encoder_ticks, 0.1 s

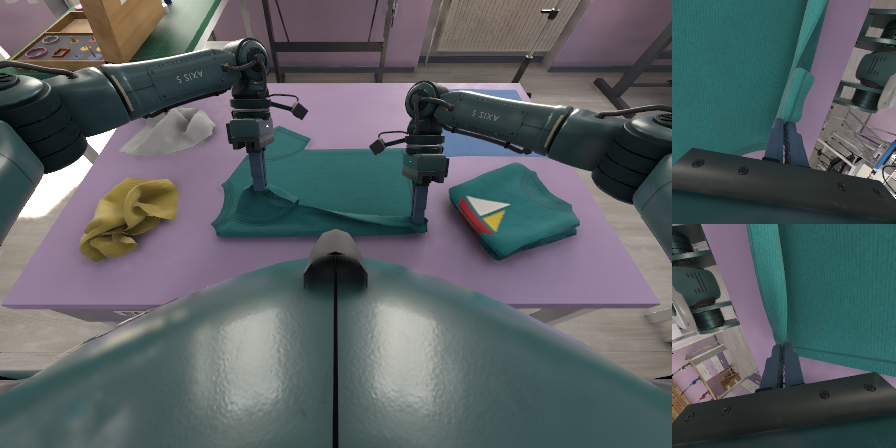R joints 74 28 -91 71 -73 105 -44, 408 -162 858, -64 0 -77, 77 0 -64, 5. L joints 81 22 -93 63 -72 105 -48, 460 149 896, -55 0 -83, -83 1 55, 4. Torso joints 395. Base. Head 0 57. Camera 99 0 1309, 54 0 -84, 0 -100 0
2885,2361,1008,2858,1218,3248,1545,5,2968,2304,985,2767,1227,3247,1500,4,395,0,0,2048,2047,2700

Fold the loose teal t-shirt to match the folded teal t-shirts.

2896,2335,976,2800,1252,3262,1513,7,2953,2256,976,2661,1225,3267,1442,7,394,0,0,2048,2047,2699
